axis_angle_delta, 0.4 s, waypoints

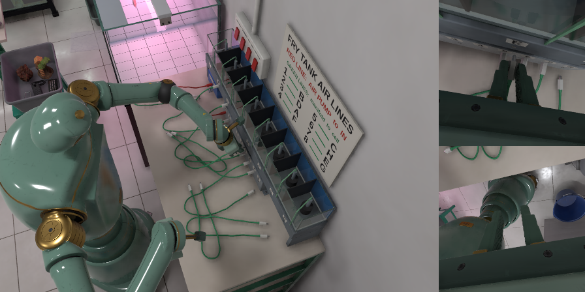R 356 -243 255, -7 26 -96, 24 -93 -27, 26. L 614 151 124, 49 15 -86, 30 -95 1, 12. Base. Camera 463 -591 1351, 5 52 -85, 100 -7 2

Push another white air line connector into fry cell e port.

right position: 0.0 0.0 0.0
left position: 1.1 0.7 0.0; rotation: -0.12 -0.05 0.99 0.4; gripper: 0.0
base: 0.0 0.0 0.0
